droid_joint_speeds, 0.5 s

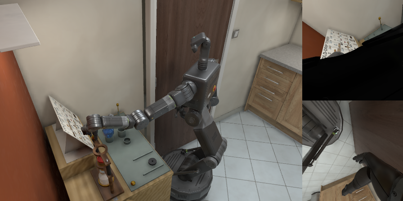R joints -15 8 -30 100 -16 -115 21, 91 -196 717, -81 -41 -42, 54 -26 -80, 96, tips 15 -12 123, 21 106 124, 4 106 125, -13 107 122, -28 104 102. L joints 56 55 43 50 26 -115 -74, 346 707 1111, 0 0 -100, -93 37 1, 23, tips 17 -27 124, 24 -65 125, 6 -64 125, -10 -42 56, -22 -41 51. Torso joints 383. Base. Camera -422 1314 2055, 42 -68 -59, -85 -53 0

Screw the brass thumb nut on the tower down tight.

[0.00, 0.00, 0.00, 0.00, 0.00, 0.00, 0.00, 0.00, 0.000, 0.000, 0.000, 0.000, 0.000, 0.000, 0.000, 0.000, 0.000, 0.000, 0.000, 0.000, 0.000, 0.000, 0.000, -0.36, -0.50, 0.23, 1.09, -0.83, 0.34, 1.55, 0.71, 0.002, 0.018, 0.003, 0.002, -0.012, 0.002, 0.000, -0.012, 0.002, 0.000, 0.000, 0.000, -0.001, 0.000, 0.002, 0.000, 0.000, 0.000, 0.000]
